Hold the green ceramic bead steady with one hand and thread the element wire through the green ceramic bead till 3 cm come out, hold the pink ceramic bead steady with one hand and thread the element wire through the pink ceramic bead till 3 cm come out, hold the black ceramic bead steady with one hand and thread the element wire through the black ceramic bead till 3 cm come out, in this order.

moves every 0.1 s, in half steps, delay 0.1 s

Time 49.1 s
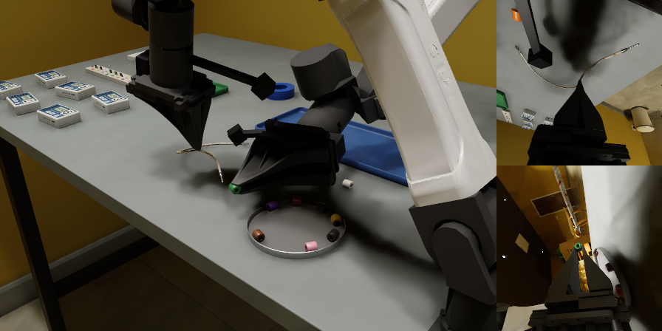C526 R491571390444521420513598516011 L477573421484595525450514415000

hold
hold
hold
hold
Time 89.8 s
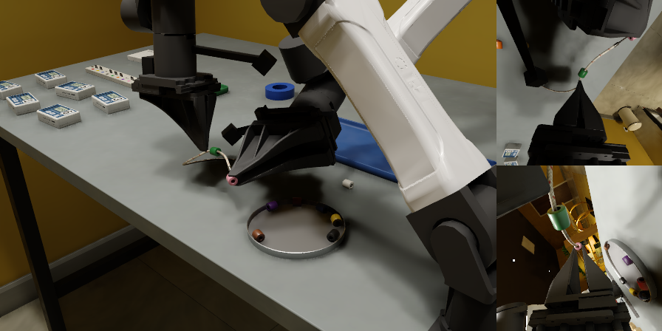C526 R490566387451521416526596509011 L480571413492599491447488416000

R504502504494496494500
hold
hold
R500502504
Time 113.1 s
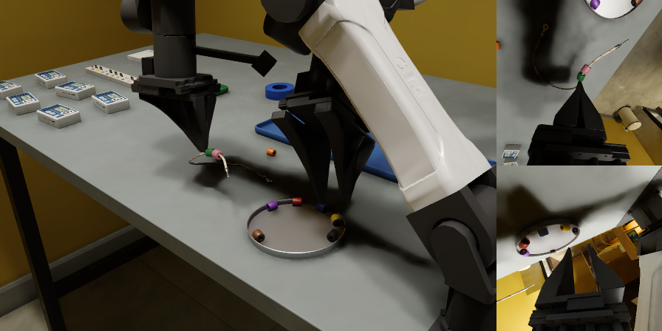C526 R519572378473567431579474444030 L480571412492599490447487416000

hold
hold
hold
hold
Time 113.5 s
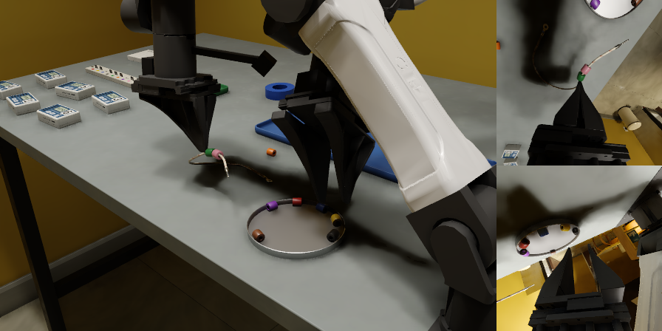C526 R519572378473567431579474444030 L480571412492599490447487416000

hold
hold
hold
hold
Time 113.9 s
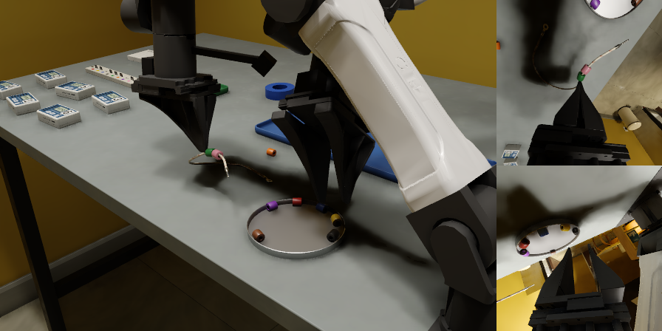C526 R519572378473567431579474444030 L480571412492599490447487416000

hold
hold
hold
hold
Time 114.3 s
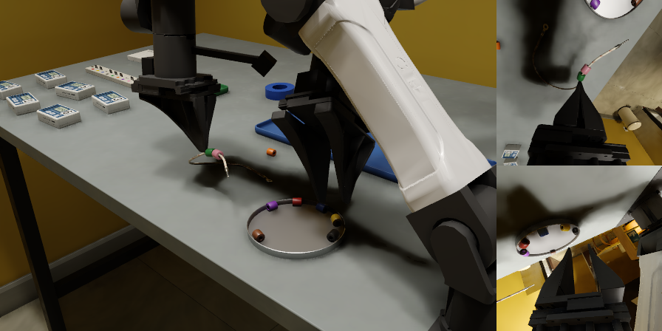C526 R519572378473567431579474444030 L480571412492599490447487416000

hold
hold
hold
hold
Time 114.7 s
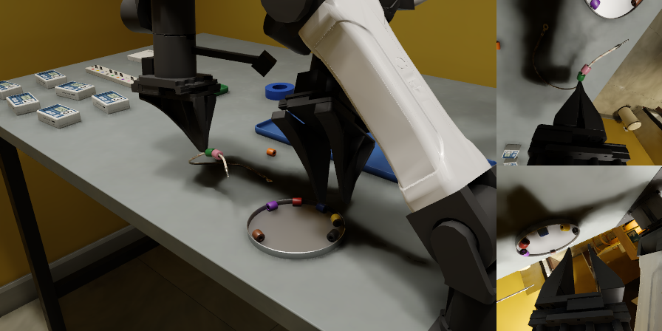C526 R519572378473567431579474444030 L480571412492599490447487416000

hold
hold
hold
hold
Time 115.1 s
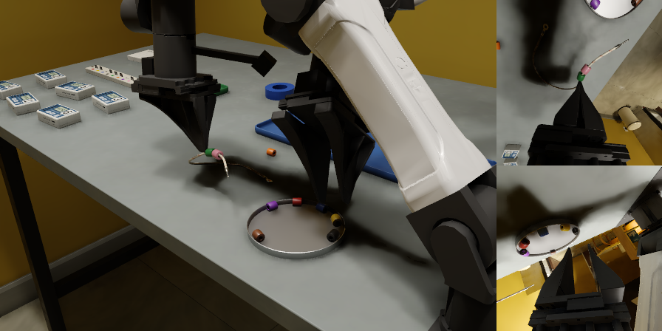C526 R519572378473567431579474444030 L480571412492599490447487416000

hold
hold
hold
hold
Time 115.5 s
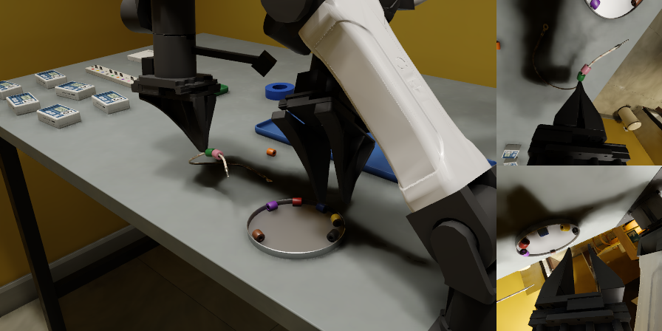C526 R519572378473567431579474444030 L480571412492599490447487416000

hold
hold
hold
hold
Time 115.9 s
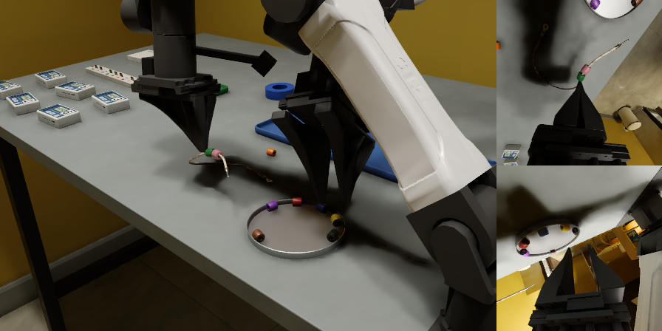C526 R519572378473567431579474444030 L480571412492599490447487416000

hold
hold
hold
hold
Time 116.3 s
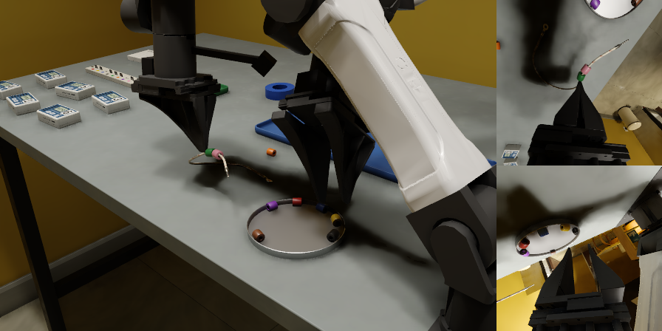C526 R519572378473567431579474444030 L480571412492599490447487416000

hold
hold
hold
hold
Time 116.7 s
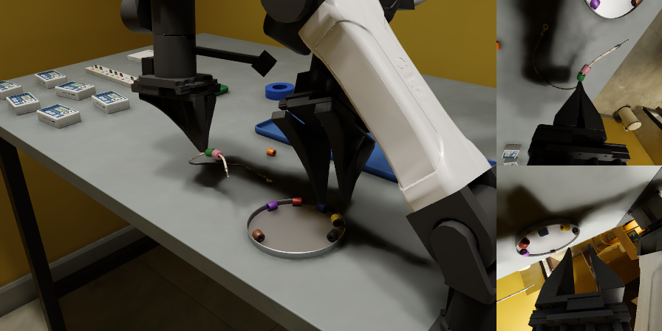C526 R519572378473567431579474444030 L480571412492599490447487416000

hold
hold
hold
hold
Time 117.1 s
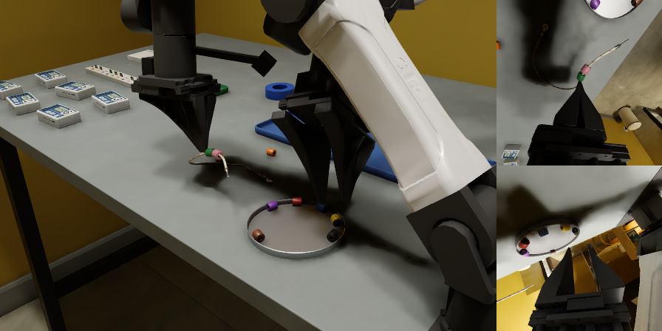C526 R519572378473567431579474444030 L480571412492599490447487416000

hold
hold
hold
hold
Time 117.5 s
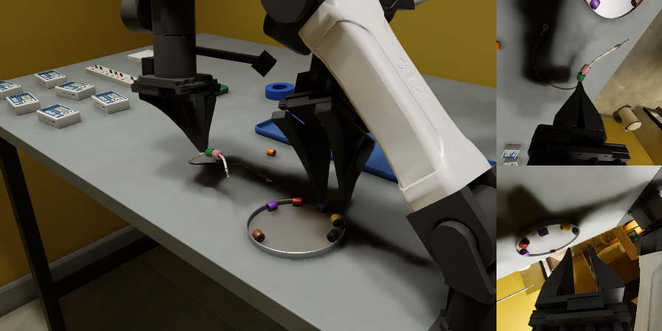C526 R519572378473567431579474444030 L480571412492599490447487416000

hold
hold
hold
hold
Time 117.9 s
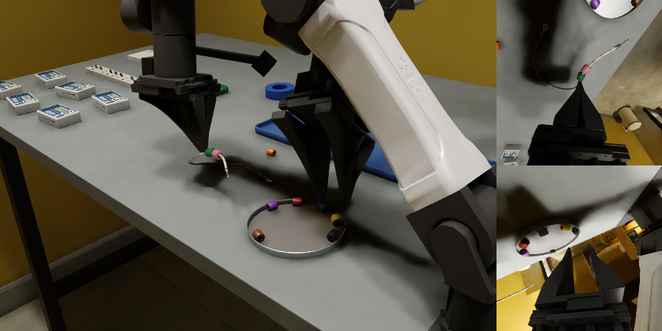C526 R519572378473567431579474444030 L480571412492599490447487416000

hold
hold
hold
R496522488502500500500
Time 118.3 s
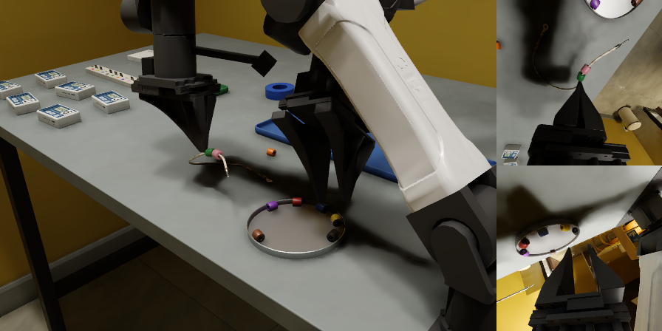C526 R519572378473567431579474444030 L480571412492599490447487416000

R489534480502498502500
R489542478502498504500
R491542482502498502500
R496538488
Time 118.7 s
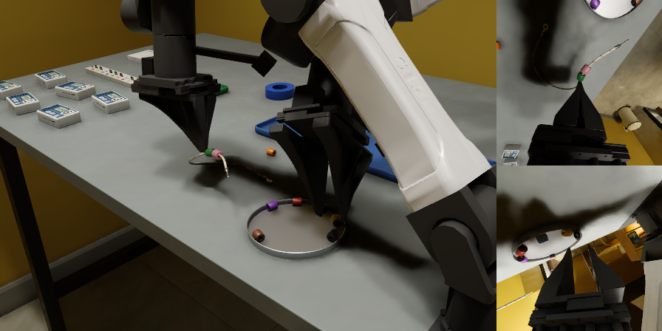C526 R517577375473567431579475444030 L480571412492599490447487416000

R500536492502500498500
R502530496
R500526498
R504526500502500496497
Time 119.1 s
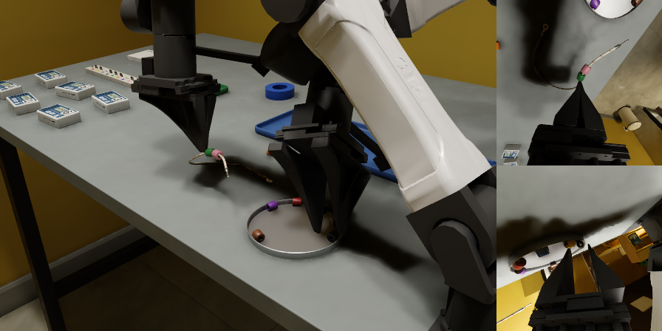C526 R517580374473567431580476445030 L480571412492599490447487416000

hold
R508524498502500496497
hold
R508524502502500494497
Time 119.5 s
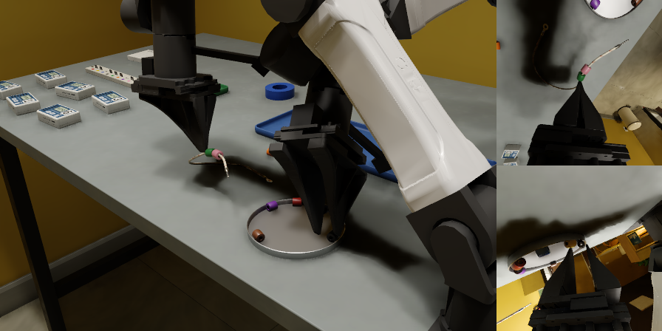C526 R516580374472567431580476445024 L480571412492599490447487416000

R512526504504500492500
R512524500504500492497
hold
R510522504504500494497
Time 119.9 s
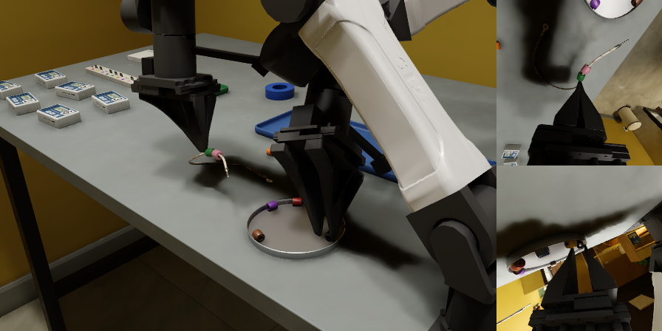C526 R516581373472566431580476445018 L480571412492599490447487416000

hold
R510522504504500494497
hold
R510522502504500494497
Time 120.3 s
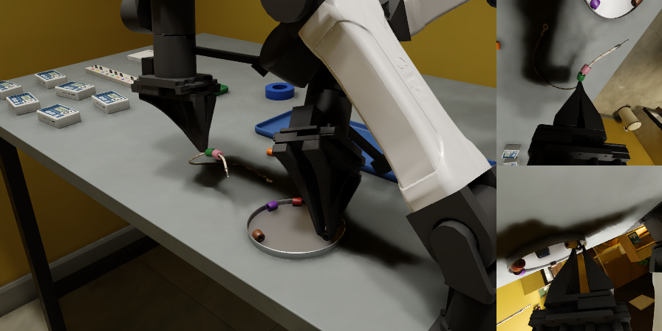C526 R516581373472566431580476445012 L480571412492599490447487416000

hold
R508520504504500494497
hold
R510520500
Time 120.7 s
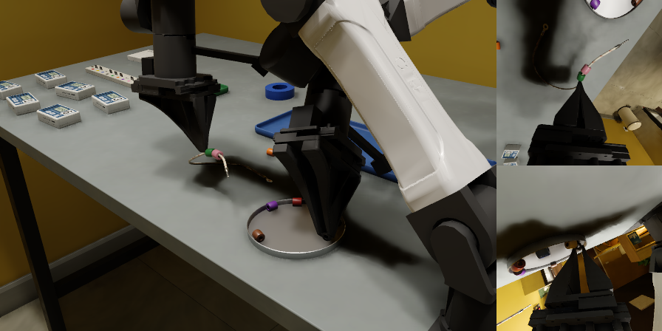C526 R516581374472567431580476445011 L480571412492599490447487416000

hold
hold
hold
hold
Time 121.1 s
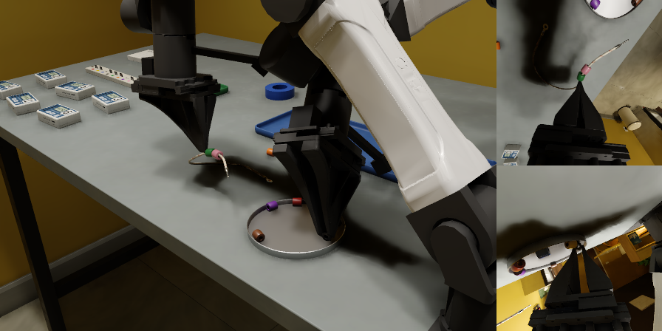C526 R516581373472567431580476445011 L480571412492599490447487416000

hold
hold
hold
hold
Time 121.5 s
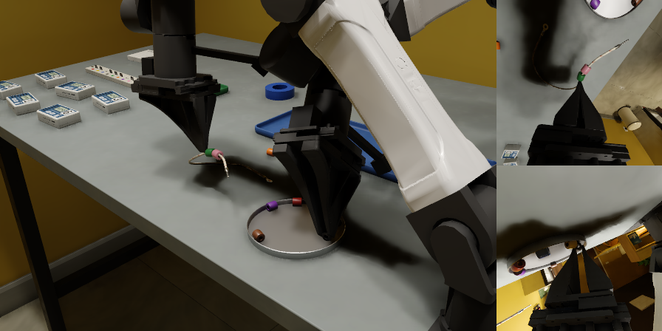C526 R516581373472567431580476445011 L480571412492599490447487416000

hold
hold
hold
hold
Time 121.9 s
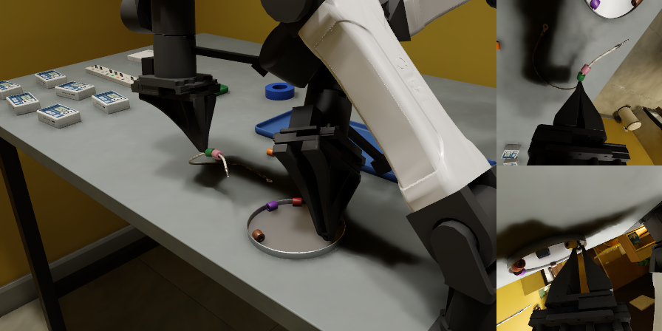C526 R516581373472567431580476445011 L480571412492599490447487416000

hold
hold
hold
hold
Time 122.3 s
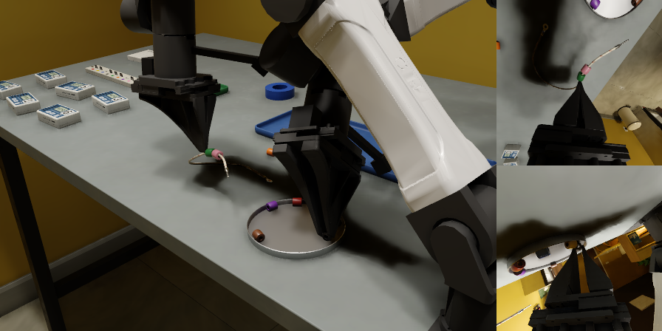C526 R516581373472567431580476445011 L480571412492599490447487416000

hold
hold
hold
hold
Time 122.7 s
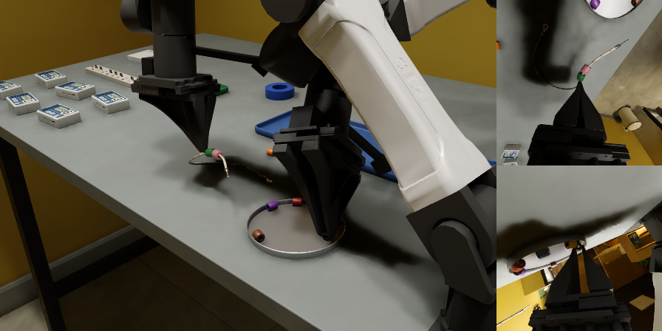C526 R516581373472567431580476445011 L480571412492599490447487416000

hold
hold
hold
hold
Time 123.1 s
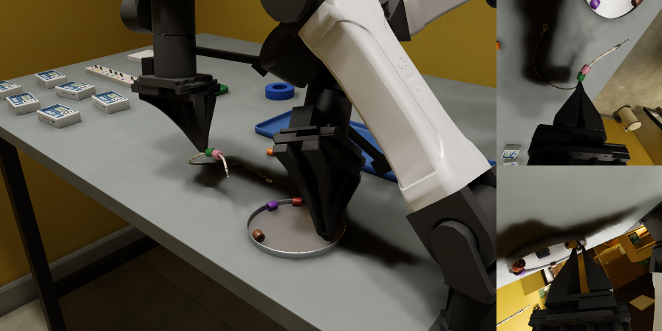C526 R516581373472567431580476445011 L480571412492599490447487416000

hold
hold
hold
hold
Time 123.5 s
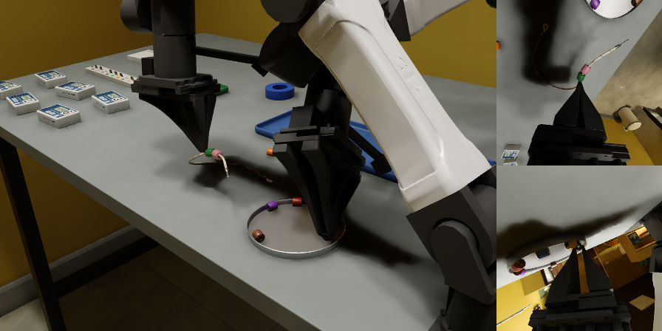C526 R516581373472567431580476445011 L480571412492599490447487416000

hold
hold
hold
hold
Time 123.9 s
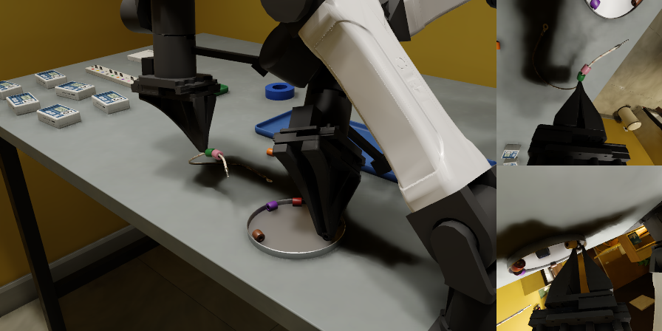C526 R516581373472567431580476445011 L480571412492599490447487416000

hold
hold
hold
hold
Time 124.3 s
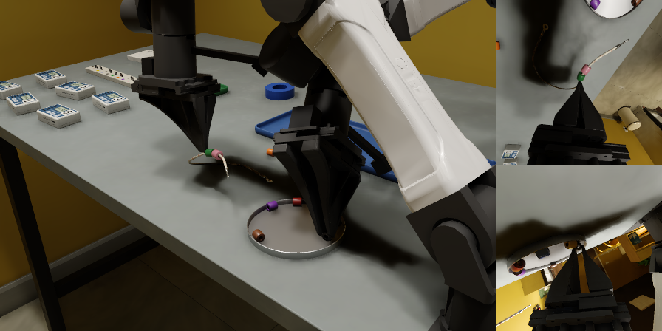C526 R516581373472567431580476445011 L480571412492599490447487416000

hold
hold
hold
hold
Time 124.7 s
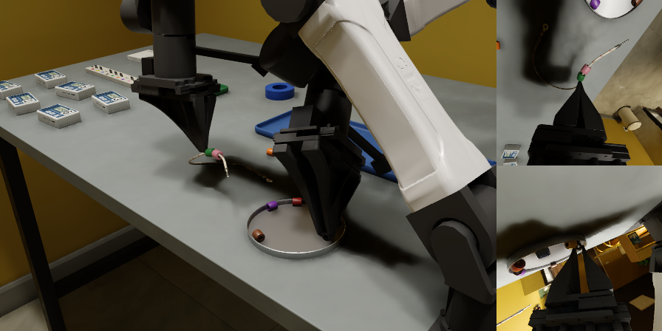C526 R516581373472567431580476445011 L480571412492599490447487416000

hold
hold
hold
hold
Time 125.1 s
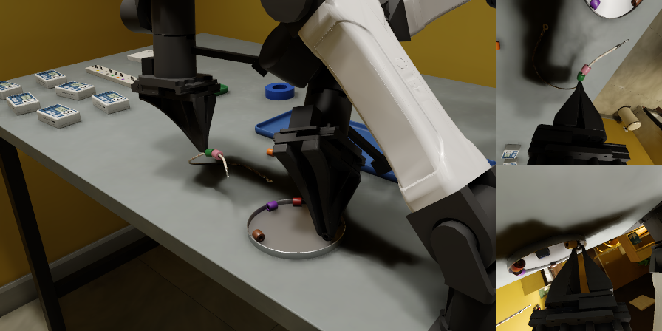C526 R516581373472567431580476445011 L480571412492599490447487416000

hold
hold
hold
hold
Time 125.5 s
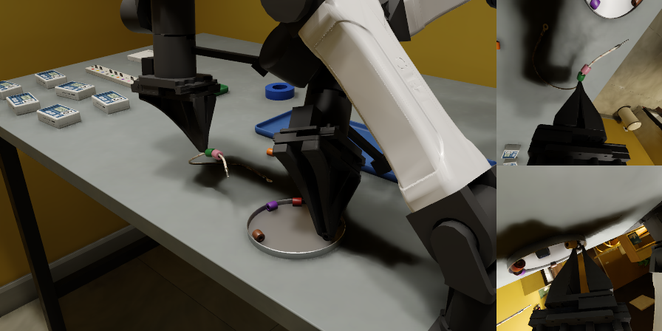C526 R516581373472567431580476445011 L480571412492599490447487416000

hold
hold
hold
hold
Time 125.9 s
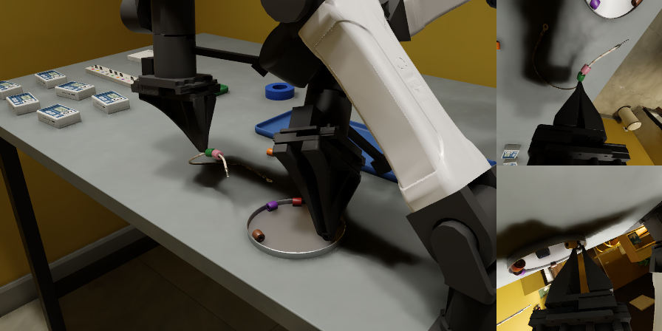C526 R516581373472567431580476445011 L480571412492599490447487416000

hold
hold
hold
hold
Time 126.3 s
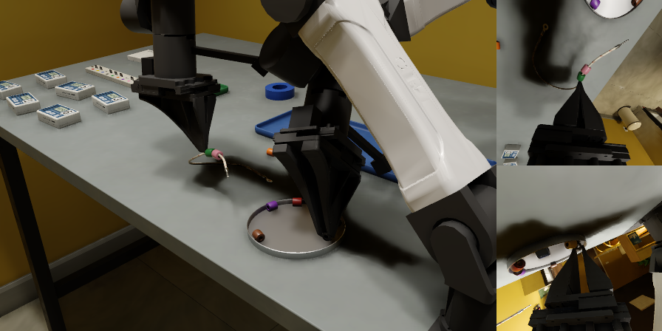C526 R516581373472567431580476445011 L480571412492599490447487416000

hold
hold
hold
hold
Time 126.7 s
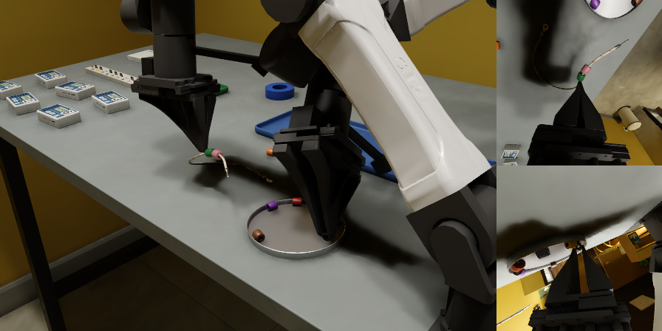C526 R516581373472567431580476445011 L480571412492599490447487416000

hold
hold
hold
hold
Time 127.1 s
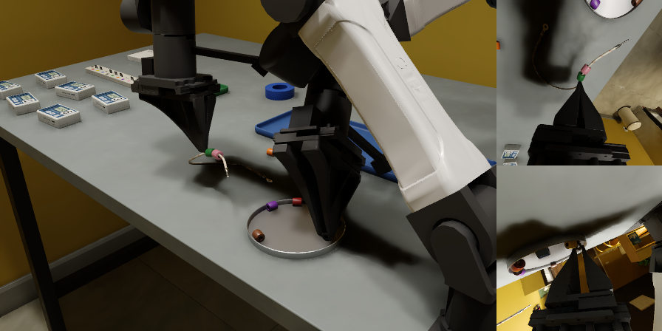C526 R516581373472567431580476445011 L480571412492599490447487416000

hold
hold
hold
hold
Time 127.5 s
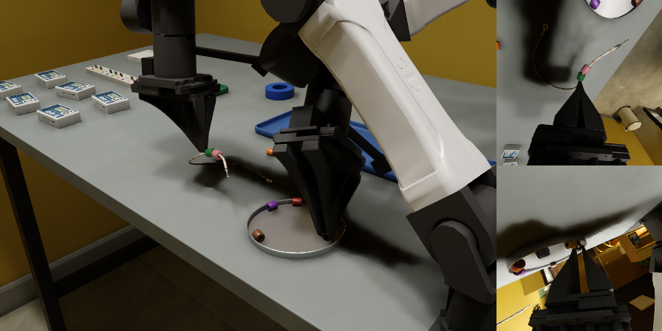C526 R516581373472567431580476445011 L480571412492599490447487416000

hold
hold
hold
hold
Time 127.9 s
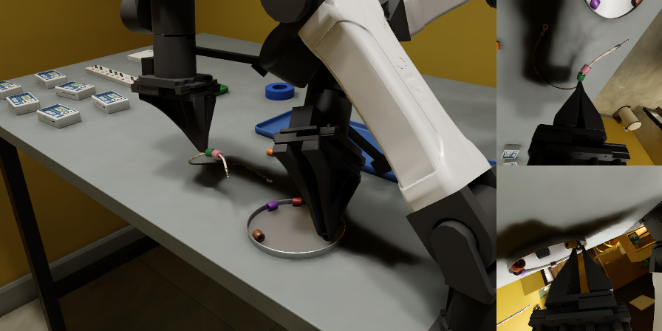C526 R516581373472567431580476445011 L480571412492599490447487416000

hold
hold
hold
hold
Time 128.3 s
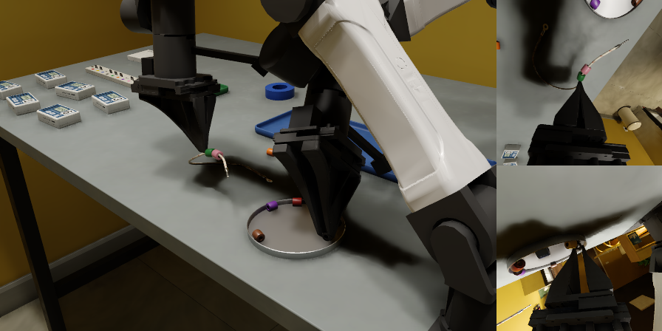C526 R516581373472567431580476445011 L480571412492599490447487416000

hold
hold
hold
hold
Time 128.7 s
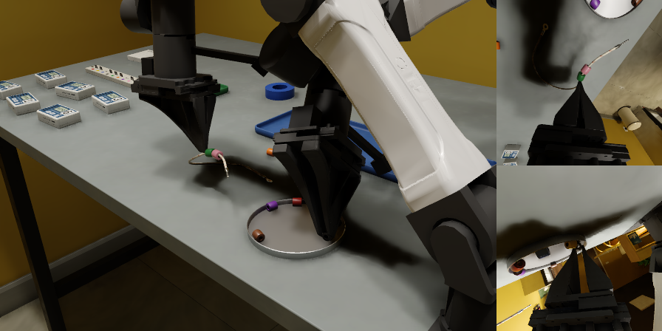C526 R516581373472567431580476445011 L480571412492599490447487416000

hold
hold
hold
hold
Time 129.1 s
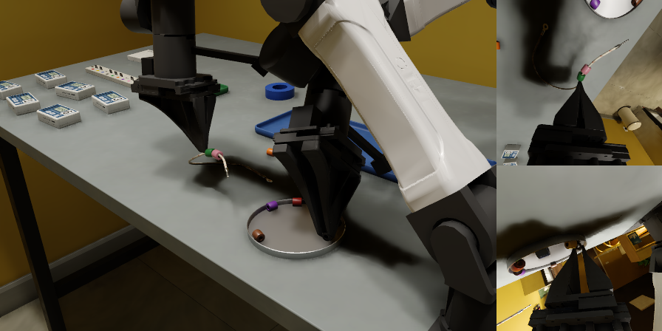C526 R516581373472567431580476445011 L480571412492599490447487416000

hold
hold
hold
hold
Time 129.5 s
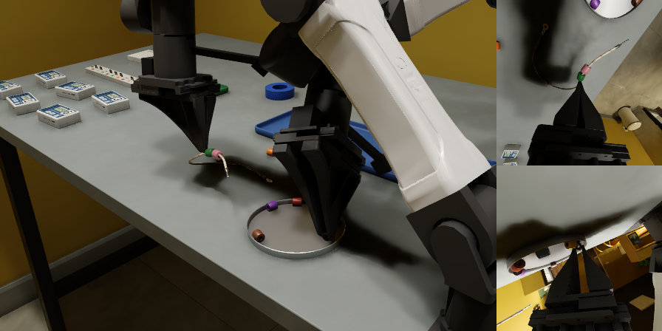C526 R516581373472567431580476445011 L480571412492599490447487416000

hold
hold
hold
hold
